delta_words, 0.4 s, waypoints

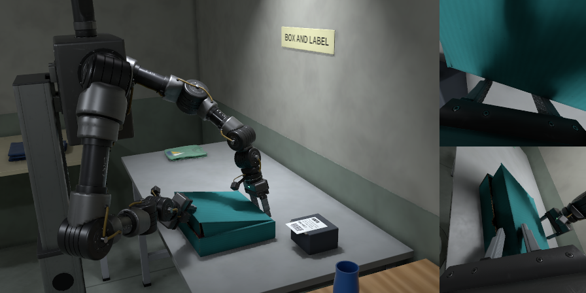R -132 671 1380, 37 47 80, 56 -80 21, 36. L 124 735 1496, 23 96 -13, -35 21 91, 80. Base. Camera 781, -1 30 95, 100 4 0

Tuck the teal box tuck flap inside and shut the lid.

R left 2 down 12 tipaway 0 close 1 L down 1 near 1 tipaway 0 close 1 B500500500
